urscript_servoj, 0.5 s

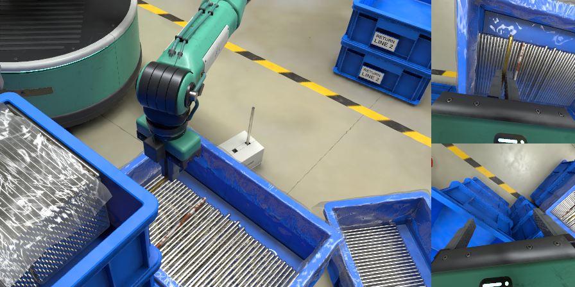R joints 83 16 -83 91 -97 95 -105, 577 11 466, 0 0 -100, 0 100 0, 110. L joints 46 39 -47 80 55 -95 -20, 650 344 294, 0 2 -100, 73 69 1, 7. Torso joints 134. Camera 1187 323 977, -66 12 -74, 12 99 6
servoj([1.4405, 0.2746, -1.4447, 1.5901, -1.6972, 1.6632, -1.8401]) # right
rq_move(0) # right
servoj([0.8096, 0.6842, -0.8120, 1.4034, 0.9584, -1.6663, -0.3469]) # left
rq_move(239) # left
set_torso([0.134])

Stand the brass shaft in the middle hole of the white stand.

servoj([0.7940, 0.8397, -0.8695, 1.6937, 0.9343, -1.7745, -0.4768]) # left
rq_move(255) # left
